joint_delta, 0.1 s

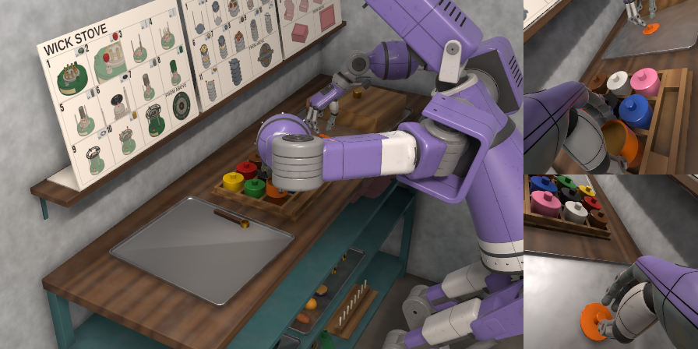R joints 92 72 -66 103 91 -52 -19, 519 -276 47, 0 0 -100, 71 71 0, 19, tips 15 30 124, 24 64 125, 6 64 125, -10 40 66. L joints 134 56 -114 122 71 -40 29, 478 108 72, 0 0 -100, -68 73 0, 48, tips 15 -15 124, 24 -78 125, 6 -79 125, -10 -42 56. Torso joints 351. Base. Camera -150 1377 924, 40 -76 -51, -88 -47 1

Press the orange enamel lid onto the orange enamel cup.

R499500500500500500500500t500500500i500499500m500499500r500500500 L499500501500500499500485t501482497i499510499m500508498r500500500 B500500500
